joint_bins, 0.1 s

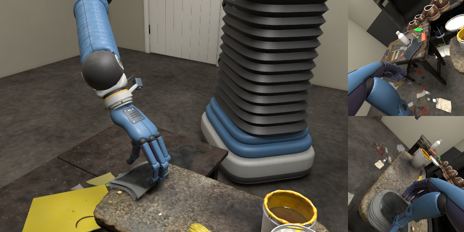R joints 23 62 -26 82 90 -47 -45, 677 -628 33, 0 0 -100, 80 60 0, 76, tips 15 -5 142, 23 86 142, 6 87 142, -10 87 138. L joints 65 6 -64 76 20 -80 59, 854 -144 178, 0 0 -100, -100 0 0, 116, tips 15 27 139, 23 -111 142, 6 -111 142, -11 -112 137. Torso joints 227. Camera 1261 -685 458, -87 19 -45, 21 98 1

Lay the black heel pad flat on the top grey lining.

127 131 129 132 129 127 131 187 128 128 128 128 128 128 128 128 128 128 128 128 128 128 128 128 128 128 128 255 128 128 128 128 128 128 128 128 128 128 128 128 128
